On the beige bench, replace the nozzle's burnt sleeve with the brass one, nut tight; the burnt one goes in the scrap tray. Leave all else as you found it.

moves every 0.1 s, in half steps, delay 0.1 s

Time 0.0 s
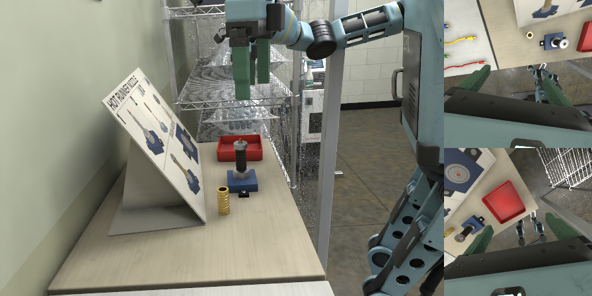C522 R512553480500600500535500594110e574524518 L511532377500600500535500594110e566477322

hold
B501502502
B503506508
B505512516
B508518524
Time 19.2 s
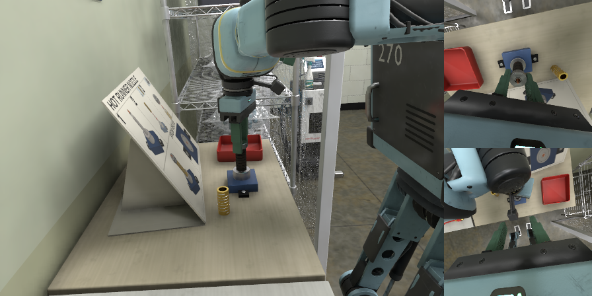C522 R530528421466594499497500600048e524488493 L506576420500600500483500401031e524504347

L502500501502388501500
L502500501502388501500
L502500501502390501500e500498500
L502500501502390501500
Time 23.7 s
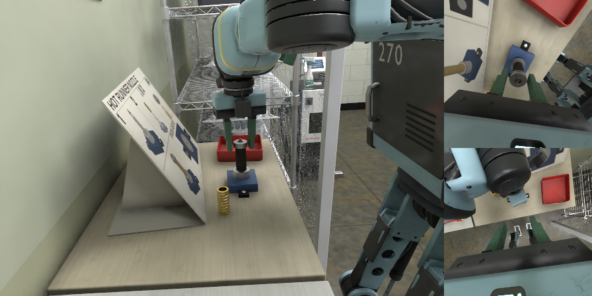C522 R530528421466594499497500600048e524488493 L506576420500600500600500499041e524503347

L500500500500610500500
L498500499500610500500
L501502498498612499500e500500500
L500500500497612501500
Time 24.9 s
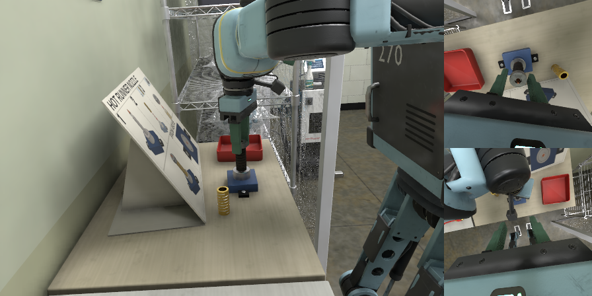C522 R530528421466594499497500600048e524488493 L506576420500600500461500408041e524505347

hold
hold
hold
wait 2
L499500502500454500500e501492503
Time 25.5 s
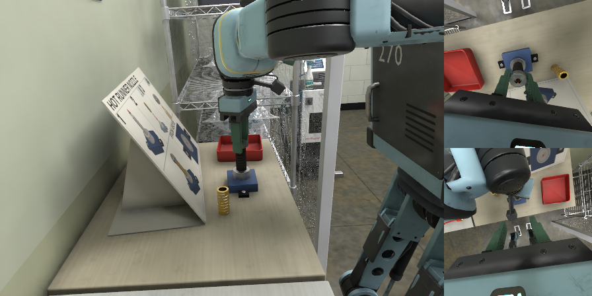C522 R530528421466594499497500600048e524488493 L506576420500600500461500408031e524505346

L499500502500406500500
L499500502500390500500
L500500500500390500500e500496500
L500500500502388501500
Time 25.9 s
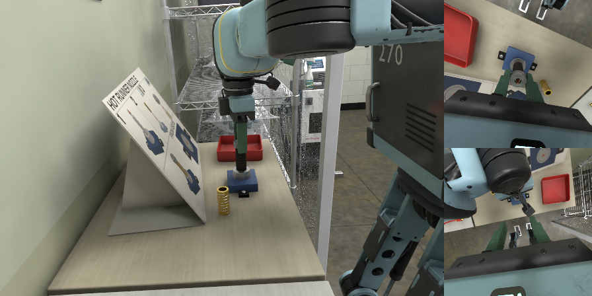C522 R530528421466594499497500600048e524488493 L506576420500600500544500410031e524504347

L500500500500388500500
L500500500500388500500e499494502
L500500500502388501500
L500500500502390501500
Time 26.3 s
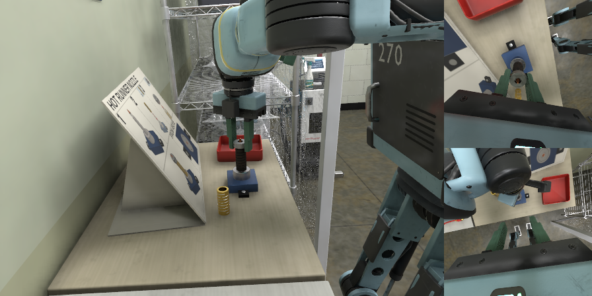C522 R530528421466594499497500600048e524488493 L506576420500600500596500473031e524503347

L500500500500390500500e502496501
L500500500500388500500
L500500500502388501500
L500500500502388501500e500494500
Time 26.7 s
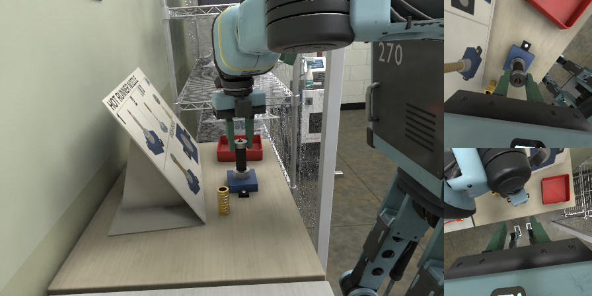C522 R530528421466594499497500600048e524488493 L506575420500600500590500544031e524503347

L502500501500390500500
L502500501500390500500
L502500501500388500500e500496500
L502500501500388500500
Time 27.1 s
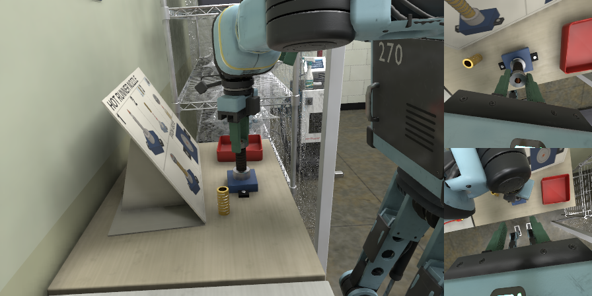C522 R530528421466594499497500600048e524488493 L505575420500600500527500596031e524502347

L502500501500390500500
L502500501500390500500e500492500
L502500501502388501500
L502500501502388501500
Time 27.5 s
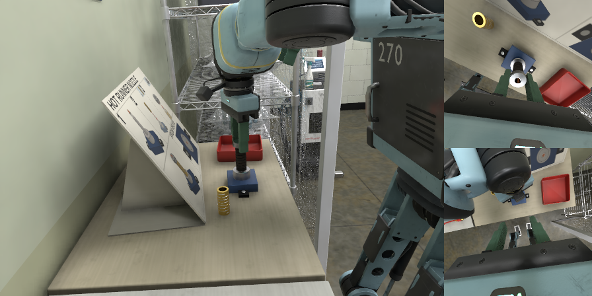C522 R530528421466594499497500600048e524488493 L505575420500600500447500585031e524501348

L502500501500390500500e501494503
L502500501502390501500
L501500503502396501500
L501500503500434500500
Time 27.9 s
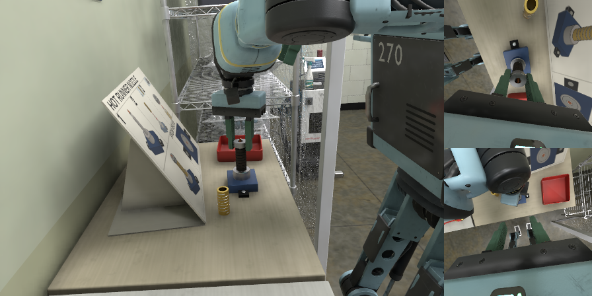C522 R530528421466594499497500600048e524488493 L506575420500600500402500520031e524500348

L501500503502476501510
hold
hold
hold
